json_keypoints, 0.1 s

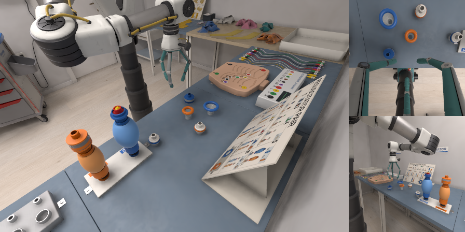R 369 -15 157, -1 -1 -100, -50 -87 1, 67, tips 0 -40 199, 34 20 199, -34 20 199. Base. Camera 844 -484 540, -54 52 -67, 73 68 -6
{"arm": {"points": [369.8, -13.8, 277.5, 390.9, 22.8, 157.1, 347.5, -52.2, 157.9], "thumb": [0.0, -40.0, 198.9], "index": [34.3, 19.7, 198.9], "middle": [-34.1, 20.3, 199.1]}, "base": [0.0, 0.0, 0.000]}

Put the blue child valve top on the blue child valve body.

{"arm": {"points": [382.7, 42.2, 241.4, 389.2, 85.4, 121.4, 376.7, -1.0, 121.5], "thumb": [0.0, -40.2, 198.9], "index": [34.6, 19.9, 199.0], "middle": [-34.4, 20.5, 199.1]}, "base": [-0.1, 0.1, 0.000]}
